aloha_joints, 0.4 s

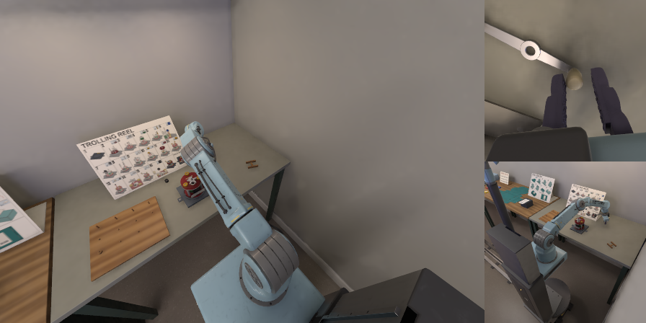R joints -2 74 -33 47 10 68 9, 774 -140 829, 11 -13 -98, -75 -66 0, 25. Torso joints 521. Base. Camera 5 135 1512, 57 -44 -70, -61 -79 0
[-0.027, 1.284, -0.568, 0.815, 0.181, 1.186, 0.152, 0.35, 0.521, 0.000, 0.000, 0.000]

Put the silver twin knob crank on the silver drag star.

[-0.027, 1.284, -0.568, 0.814, 0.182, 1.186, 0.152, 0.00, 0.521, 0.000, 0.000, 0.000]
